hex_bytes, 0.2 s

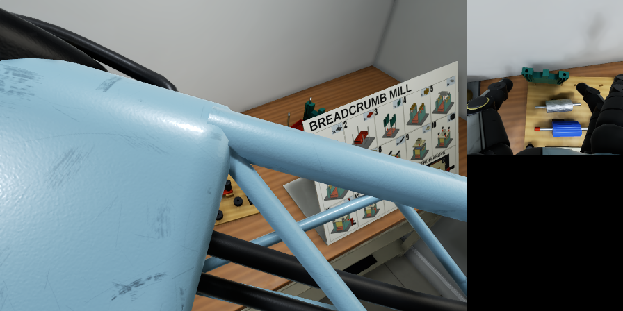R -396 522 548, -14 77 62, 97 -1 23, 127, tips 0 -76 176, 30 125 157, 0 74 178, -30 122 159. Base. Camera 653, -6 74 67, 100 8 0

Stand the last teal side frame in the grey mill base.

7FF7F483B80080080029C800800800800800800800800800800800800800800800
